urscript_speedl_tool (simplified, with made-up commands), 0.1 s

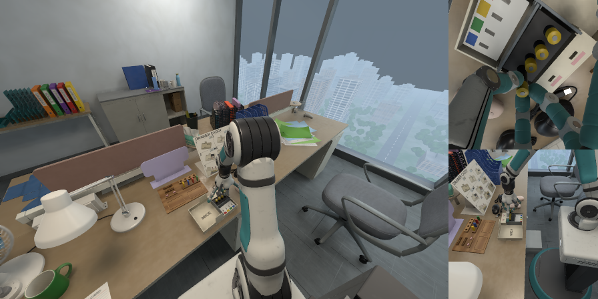R 2 724 557, 1 100 4, -32 -3 95, 11, tips 0 -13 146, 102 -33 138, 7 11 146, -9 11 147, -102 -33 138. Base. Camera 1550, 0 60 80, 100 0 0

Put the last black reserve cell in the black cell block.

speedl(in_tool([0.001, -0.002, 0.012, 0.00, 0.00, 0.00]), a=5)
rq_move(255)
set_thumb([0.000, 0.000, 0.000])
set_index([0.000, 0.000, 0.000])
set_middle([0.000, 0.000, 0.000])
set_ring([0.000, 0.000, 0.000])
set_little([0.000, 0.000, 0.000])
set_base([0.000, 0.000, 0.00])
